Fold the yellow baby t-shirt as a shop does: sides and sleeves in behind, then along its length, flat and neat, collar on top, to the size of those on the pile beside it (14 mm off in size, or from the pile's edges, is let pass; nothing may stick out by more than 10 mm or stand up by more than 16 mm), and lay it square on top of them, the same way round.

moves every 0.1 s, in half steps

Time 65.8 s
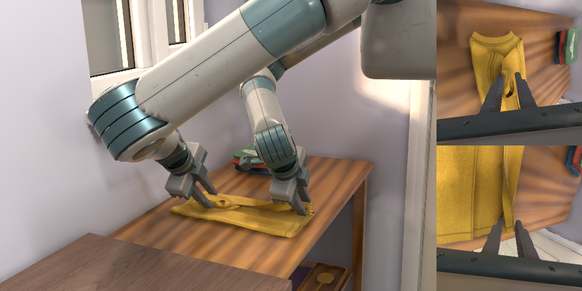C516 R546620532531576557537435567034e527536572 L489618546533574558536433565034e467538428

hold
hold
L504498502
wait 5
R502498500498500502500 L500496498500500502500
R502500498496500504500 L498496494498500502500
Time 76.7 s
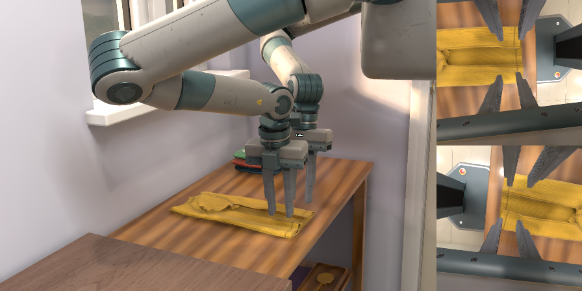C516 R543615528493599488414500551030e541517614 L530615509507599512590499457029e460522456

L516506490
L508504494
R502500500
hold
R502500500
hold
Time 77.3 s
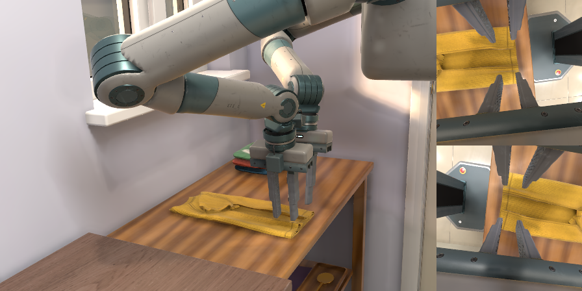C516 R543616528493599488413500549030e541517614 L532616508507599512587500451029e460523457

R502500500 L502500500
R502504500 L502504500
R502510500 L502510500
R502516498 L502516498
R504518498 L502518498
R504520498 L502520500
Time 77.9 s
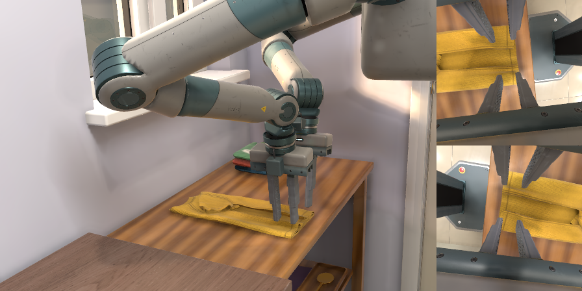C516 R543618528493599488413500549030e542519614 L532618508507599512587500451029e461525457

R504520498 L502520500
R502520500e512520500 L502520500
R502518500e518526503 L502518500
R502516500e524530507 L502516500
R502514500e522528507 L502514500
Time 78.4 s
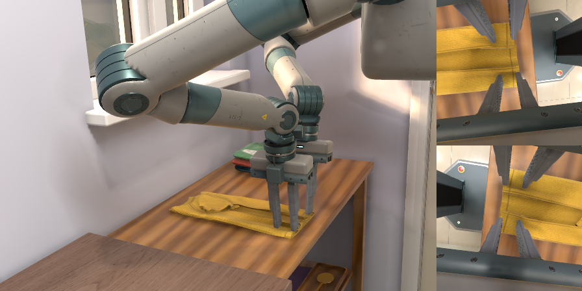C516 R544622528493599488413500549030e544524614 L532622508507599512587500451029e462527456

R502512500e516520504 L502512500
R502510498e508512500 L500510500
R502508498e504506500 L500506498
Re502502500 L502504498
hold
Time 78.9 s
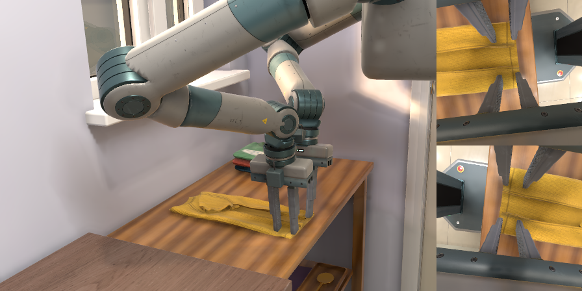C516 R544624528493599488413500549030e546527615 L532624508507599512587500451029e462528456

R502502500
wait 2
R500502500 L500502500
R500502500500500500496 L500502500500500500497
R498502502 L498502502
R496502504502500500496 L496502502500500500493
R494502504 L494502502
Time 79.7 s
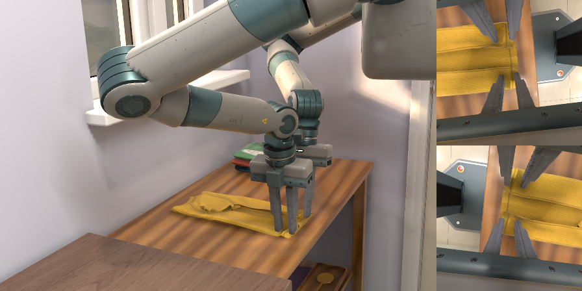C516 R544624529493599488413500549023e546526615 L532624509507599512587500451022e462528456

R494502504500500500496 L494502502500500500497
L494502502
R496502504500500500497 L494502502500500502496
R496502504 L494502504
R496502504502500502495 L494502502500500502496
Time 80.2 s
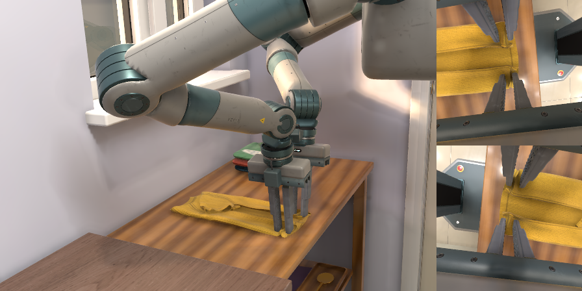C516 R543624529493599488413500549017e546526615 L531624509507599512587500451016e462527456

R494502504 L494502502500500500500
L496502502
R496502502500500500500
hold
hold
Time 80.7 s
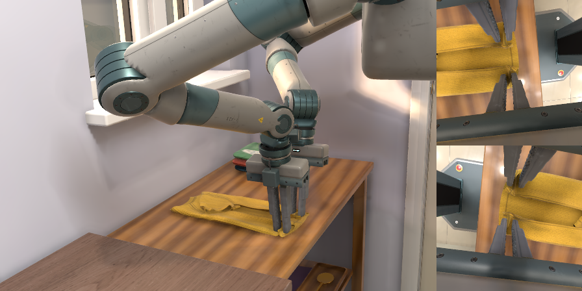C516 R542624529493599488413500549012e546525615 L530624509507599512587499451012e461527456

R500502500500500500497 L500502500500500500497
hold
hold
L500502500
R502502500500500500495 L500502500500500502495
